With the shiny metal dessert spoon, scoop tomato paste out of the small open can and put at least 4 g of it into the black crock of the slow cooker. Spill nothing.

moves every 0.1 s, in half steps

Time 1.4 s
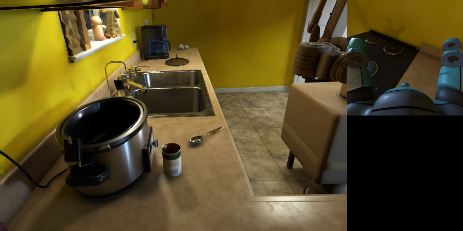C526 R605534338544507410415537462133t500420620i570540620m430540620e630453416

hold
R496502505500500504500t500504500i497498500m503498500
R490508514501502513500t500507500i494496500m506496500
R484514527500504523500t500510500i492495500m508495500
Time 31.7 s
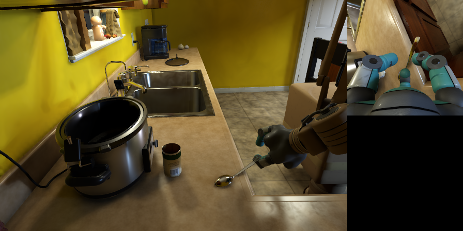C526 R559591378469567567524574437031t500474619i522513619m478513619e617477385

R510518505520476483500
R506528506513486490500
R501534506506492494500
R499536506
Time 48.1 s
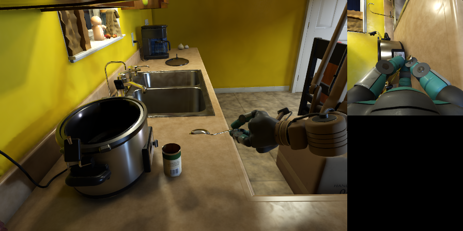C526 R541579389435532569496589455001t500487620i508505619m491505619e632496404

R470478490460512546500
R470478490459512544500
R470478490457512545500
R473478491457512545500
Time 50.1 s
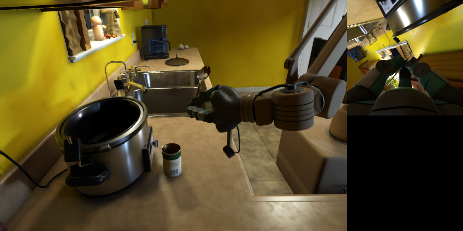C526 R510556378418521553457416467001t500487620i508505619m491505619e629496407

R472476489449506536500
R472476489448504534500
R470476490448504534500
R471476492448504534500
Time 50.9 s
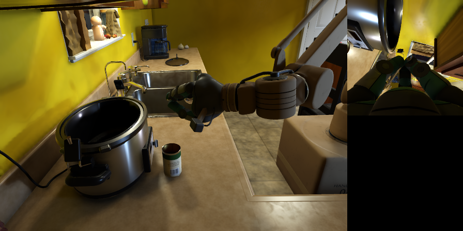C526 R498547374412516545504408539001t500487620i508505619m491505619e626498407

R472476489447502528500
R474478493449502527500
R478482495450502526500
R483486499452500525500
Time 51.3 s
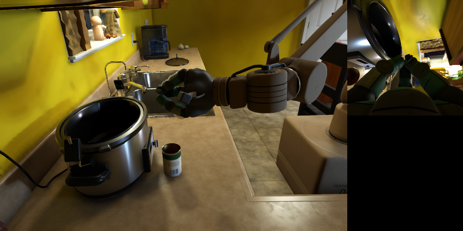C526 R492543373410514542521431569001t500487620i508505619m491505619e624499407

R489492502455500523500
R497498507461500520500
R501504509465500515500
R504506510468500513500
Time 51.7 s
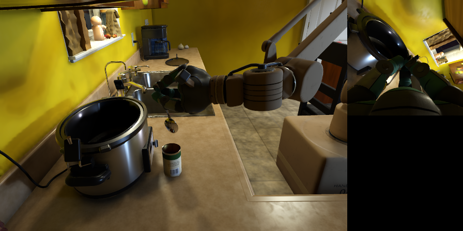C526 R491542373408512538530457585001t500487620i508505619m491505619e624498409

R505506508474500511500
R505506508480500510500
R503506508487500506500
R500502504492500503500
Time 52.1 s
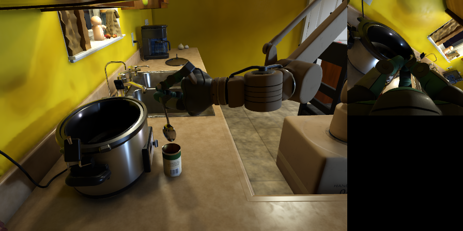C526 R492544375407511536532473591001t500487620i508505619m491505619e625497410

hold
hold
hold
R501506502
R501512502
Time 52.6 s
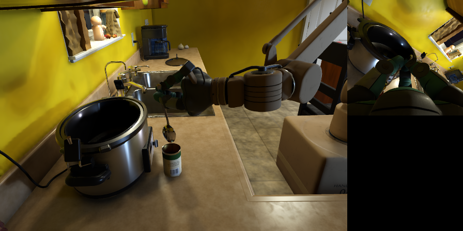C526 R492544375407512536532474591001t500487620i508505619m491505619e625497410

R501520502
R501526502502502499500
R501530502
R501532502503502501500
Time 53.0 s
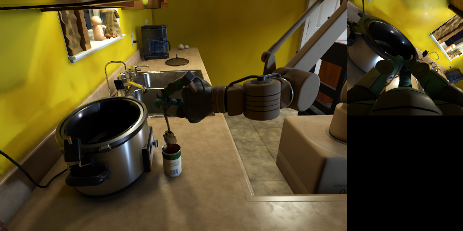C526 R492549376408512537533473591001t500487620i508505619m491505619e623499408

R501532502
R500532500
R500530500
R501528502
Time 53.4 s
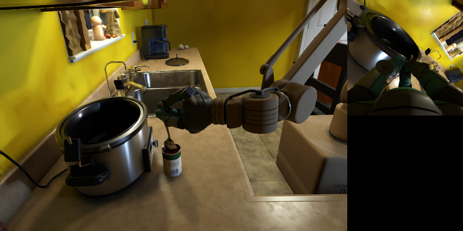C526 R492556376408511537533473590001t500487620i508505619m491505619e620501407

R500526500
R499524498503500498500
R497520492507500496500
R496516490510500494500
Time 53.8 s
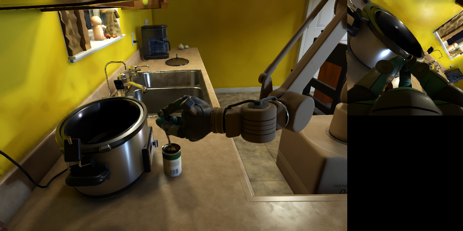C526 R491561375408511538533470590001t500487620i508505619m491505619e618503405

R494512487515500493500
R493510485518500491500
R493508481520500490500
R494508483519500493500
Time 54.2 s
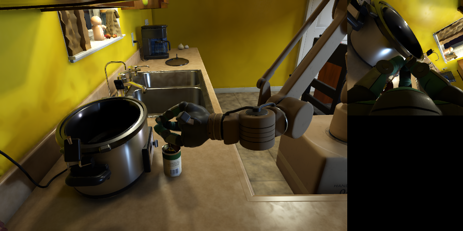C526 R490563373409512539531460586001t500487620i508505619m491505619e616506403

R494508483519500493500
R492508484521500492500
R491508482520500490500
R491508482521500492500
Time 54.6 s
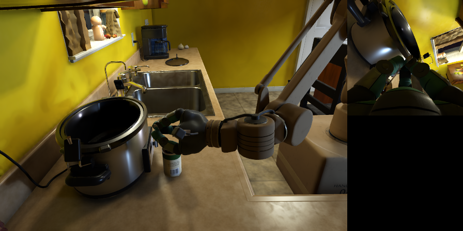C526 R488565368409512541528445579001t500487620i508505619m491505619e614509400

R493508481519500493500
R492508479521500492500
R491508478520500490500
R491506478522500491500
